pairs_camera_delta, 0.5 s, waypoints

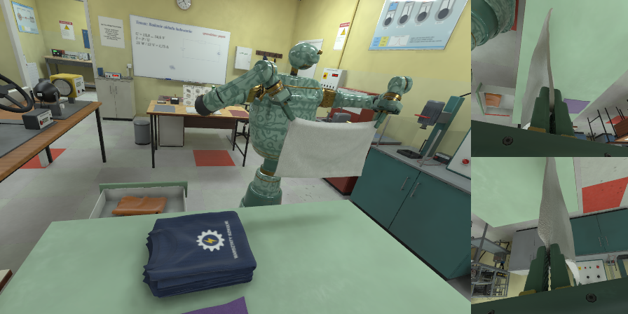R 227 -162 857, 56 75 34, -16 -31 94, 5. L 662 -150 992, -47 88 11, 35 29 -89, 3. Base. Camera 1459, 13 -90 -41

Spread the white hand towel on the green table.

R: position x=-7 y=+45 z=+21 rotation rx=-0.1 ry=+0.3 rz=+0.2 grip=+2 | L: position x=-6 y=+45 z=+21 rotation rx=-0.4 ry=+0.1 rz=-0.2 grip=+1 | base forward=+0 left=+0 turn_left=+0.0
